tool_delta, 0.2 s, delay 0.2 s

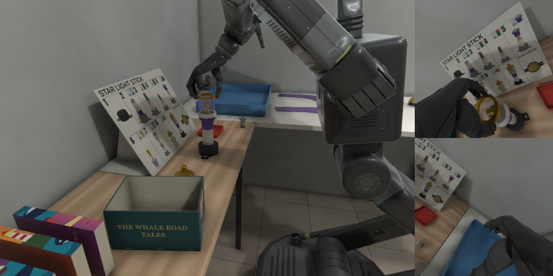R 183 81 1213, 0 100 0, -96 0 29, 96, tips 15 -12 123, 21 106 124, 4 106 125, -13 107 122, -28 104 102. L -10 204 840, 0 100 0, 100 0 -4, 54, tips 15 -12 124, 24 -82 125, 6 -81 125, -10 -40 60, -21 -40 55. Base. Camera 415, -1 39 92, 100 3 0

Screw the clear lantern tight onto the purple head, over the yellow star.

R500500500500500500500 L500500501499500594485t501482498i499510499m500508498r500499497l500499497 B500500500
